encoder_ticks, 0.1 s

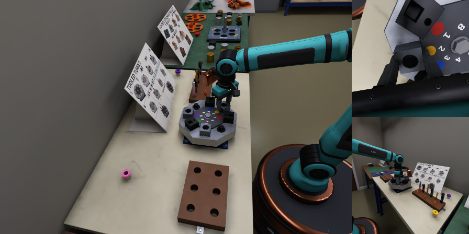R joints 7 -11 116 0 75 40, 531 -57 908, 0 0 -100, 73 68 0, 44. Camera 557 710 1573, 19 -70 -69, -98 -19 -7
2126,1922,3369,2047,2900,2504,44

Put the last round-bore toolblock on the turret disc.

2126,1922,3370,2047,2901,2503,55
